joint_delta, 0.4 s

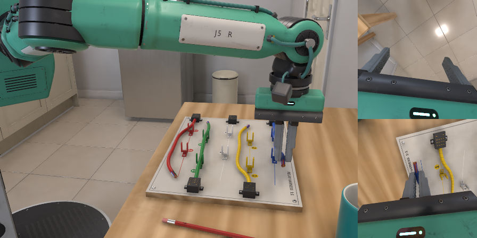R joints 20 103 -34 75 104 -81 -64, 389 -804 59, -2 -2 -100, -68 74 0, 7. L joints 92 5 -65 93 94 -115 89, 496 -70 215, 0 0 -100, 0 100 0, 110. Torso joints 516. Camera -61 -1166 361, 49 79 -38, 84 -54 -4

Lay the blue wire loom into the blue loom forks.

R512496444494527551478493 L500500500500500500500500
